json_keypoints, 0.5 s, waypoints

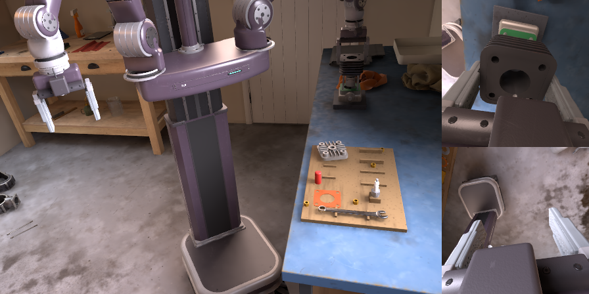R 300 -404 366, 0 0 -100, 0 -100 0, 94. L 4 637 191, 0 0 -100, 63 78 0, 90. Base. Camera 1156 -324 706, -82 26 -51, 37 92 -13
{"right": {"points": [300.4, -404.1, 486.0, 300.3, -347.1, 366.0, 300.3, -461.1, 366.0]}, "left": {"points": [3.6, 637.7, 310.8, 38.2, 680.0, 190.7, -30.6, 594.4, 190.9]}, "base": [0.0, 0.0, 0.000]}

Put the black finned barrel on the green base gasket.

{"right": {"points": [300.4, -404.9, 485.8, 300.2, -347.8, 365.9, 300.3, -461.8, 365.8]}, "left": {"points": [3.9, 636.9, 253.8, 35.3, 675.2, 133.7, -27.1, 597.5, 133.9]}, "base": [-0.1, 0.1, 0.000]}
